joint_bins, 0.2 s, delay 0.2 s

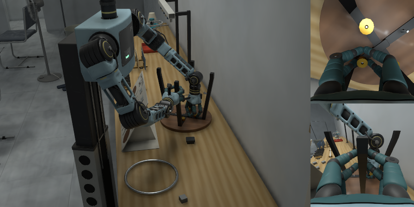R joints 24 1 -90 70 27 19 88, 272 281 251, 16 99 0, 99 -16 0, 15, tips 19 -15 130, 19 16 130, -19 16 130, -19 -15 130. L joints 13 57 -52 75 -114 55 142, 340 404 43, -7 -6 -100, -65 76 0, 0, tips 19 9 127, 19 -4 126, -19 -18 131, -19 19 131. Torso joints 917. Base. Camera 531 -1342 1025, -20 87 -46, 98 20 -5

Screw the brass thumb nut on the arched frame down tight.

128 128 128 128 128 128 128 0 128 128 128 128 128 128 128 128 128 128 128 128 135 130 117 128 123 128 48 30 128 128 128 128 128 128 128 129 128 128 128 128 128 128 128 128
